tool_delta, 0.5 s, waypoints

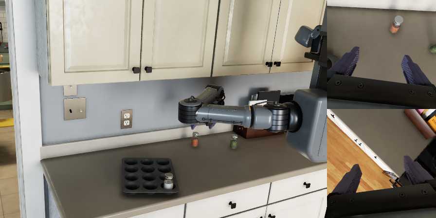R 978 453 1754, -44 85 29, 16 -25 96, 94. L 251 680 1806, -21 78 59, 95 2 30, 94. Base. Camera 887, 2 31 95, 100 -6 0

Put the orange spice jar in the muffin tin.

R500500500 L563564680507501487500
